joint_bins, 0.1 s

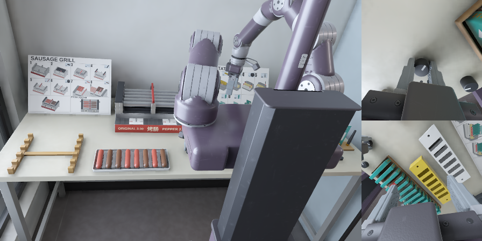R joints -15 33 19 89 0 40 -45, 478 -76 1100, 0 0 -100, 87 -50 0, 94. L joints -15 65 27 98 0 -10 -39, 340 116 836, 0 0 -100, -81 -59 0, 28. Torso joints 881. Base. Camera -608 362 1610, 83 -16 -53, -13 -99 10

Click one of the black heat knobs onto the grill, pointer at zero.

128 128 128 128 128 128 128 255 129 120 128 135 128 130 127 0 128 128 128 128
